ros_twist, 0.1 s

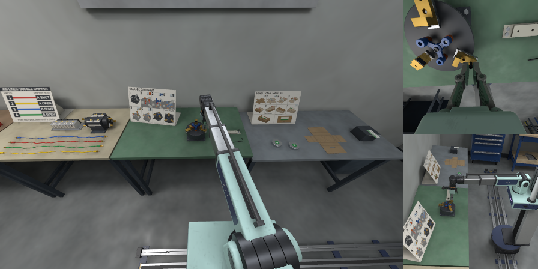R 768 134 123, 0 0 -100, -3 -100 0, 8. Base. Head -1 47. Camera 35 169 821, 68 -1 -73, -2 -100 0

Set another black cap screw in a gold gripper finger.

twist: {linear: {x: 0.000, y: 0.000, z: -0.028}, angular: {x: 0.00, y: 0.00, z: 0.00}}
gripper: {position: 0.005}
cmd_vel: {linear: {x: 0.000, y: 0.000}, angular: {z: 0.00}}
head: {pan: 0.00, tilt: 0.00}
